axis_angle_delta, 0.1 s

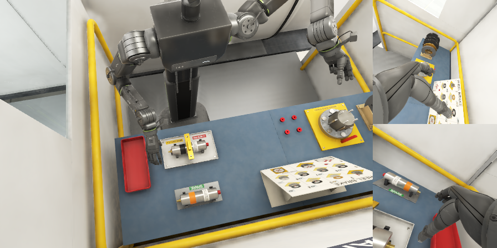R 395 -234 178, 28 15 -95, 94 -23 24, 81, tips 13 -10 103, 18 89 104, 3 90 105, -11 90 102, -24 88 86. L 399 470 551, 88 1 -47, 25 -86 44, 81, tips 13 11 103, 20 -89 104, 5 -90 105, -9 -34 55, -18 -32 51. Base. Camera 665 -182 1197, -35 10 -93, 26 97 1

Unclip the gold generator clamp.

right position: 0.0 0.0 0.0; thumb: 0.0 0.0 0.0; index: 0.0 0.0 0.0; middle: 0.0 0.0 0.0; ring: 0.0 0.0 0.0; little: 0.0 0.0 0.0
left position: 2.0 -5.4 -7.5; rotation: -1.00 0.07 -0.07 29.1; thumb: 0.0 0.0 0.0; index: 0.0 0.0 0.0; middle: 0.0 0.0 0.0; ring: 0.0 0.0 0.0; little: 0.0 0.0 0.0
base: 0.0 0.0 0.0
